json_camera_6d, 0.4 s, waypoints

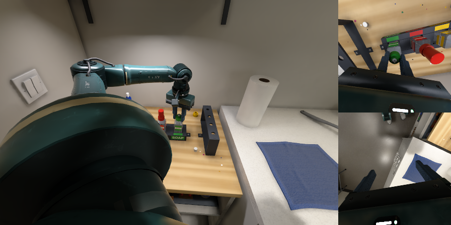R 378 139 112, 0 79 61, -50 -53 68, 110. L 45 22 669, -1 79 61, -87 -31 39, 28. Base. Head 60 38. Camera 1418, 0 -79 -61
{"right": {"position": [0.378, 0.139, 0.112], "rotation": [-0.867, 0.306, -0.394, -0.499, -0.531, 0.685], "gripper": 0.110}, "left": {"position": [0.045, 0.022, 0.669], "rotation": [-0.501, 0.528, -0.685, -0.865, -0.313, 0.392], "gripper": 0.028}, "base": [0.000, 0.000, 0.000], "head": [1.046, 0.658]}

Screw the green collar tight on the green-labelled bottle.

{"right": {"position": [0.378, 0.139, 0.112], "rotation": [-0.867, 0.306, -0.394, -0.499, -0.531, 0.685], "gripper": 0.110}, "left": {"position": [0.044, 0.022, 0.670], "rotation": [-0.847, 0.319, -0.425, -0.531, -0.524, 0.666], "gripper": 0.044}, "base": [0.000, 0.000, 0.000], "head": [1.046, 0.658]}
